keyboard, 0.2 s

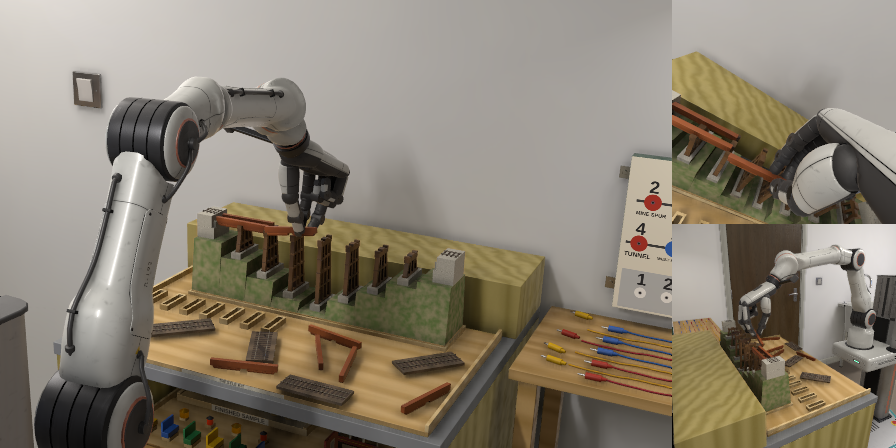R -44 541 1699, -1 100 5, 53 -4 85, 3, tips 21 53 176, 34 77 178, 8 77 177, -14 61 79, -31 59 72. Base. Camera 1597, 1 30 95, 100 -3 0

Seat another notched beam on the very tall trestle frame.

> d7 w14 i1 x3
